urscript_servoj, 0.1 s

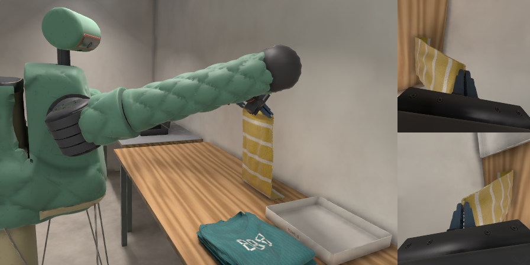R joints 113 29 -107 104 55 -68 -4, 903 -21 430, 79 0 -62, -62 0 -79, 4. L joints 79 45 -63 109 44 -83 -34, 903 204 441, 78 -1 -62, 62 -1 78, 3. Torso joints 692. Base. Camera 29 -1081 644, 43 87 -23, 90 -43 5
servoj([1.9709, 0.5073, -1.8748, 1.8157, 0.9549, -1.1950, -0.0683]) # right
rq_move(245) # right
servoj([1.3827, 0.7770, -1.0972, 1.8969, 0.7703, -1.4399, -0.5950]) # left
rq_move(248) # left
set_torso([0.692])
set_base([0.000, 0.000, 0.0000])

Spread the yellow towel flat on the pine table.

servoj([1.9515, 0.5236, -1.8775, 1.8829, 0.9419, -1.2242, -0.0250]) # right
rq_move(255) # right
servoj([1.3448, 0.8094, -1.0992, 1.9690, 0.7678, -1.4581, -0.5561]) # left
rq_move(255) # left
set_base([0.000, 0.000, -0.0001])
